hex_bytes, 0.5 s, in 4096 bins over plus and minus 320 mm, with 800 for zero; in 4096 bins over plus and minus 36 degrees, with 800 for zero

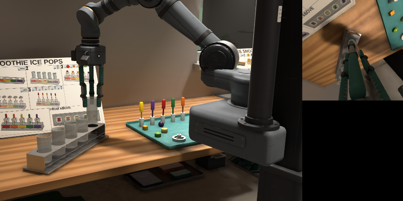R -203 309 1276, 0 100 -1, 78 0 63, 39. Base. Camera 445, 0 23 97, 100 -2 0

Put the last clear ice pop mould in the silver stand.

7EB7EF930800800800BC2800800800
